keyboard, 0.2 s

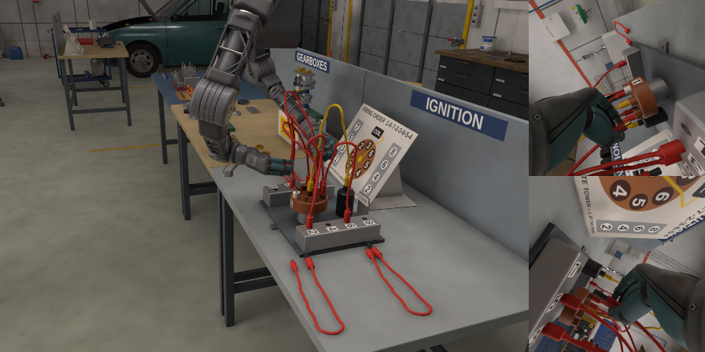R 193 538 1442, -43 13 -89, 90 -3 -44, 10, tips 17 36 124, 21 61 125, 4 60 125, -13 56 122. L 83 542 1339, 93 20 30, -32 8 94, 10, tips 15 -36 124, 21 -61 125, 4 -61 125, -12 -56 122. Base. Camera 1500, 1 39 92, 100 -2 0

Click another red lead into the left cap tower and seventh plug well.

R> d11 f7 s1 i1 j1 x10 L> d22 r7 s14 i5 e4 l2 x10
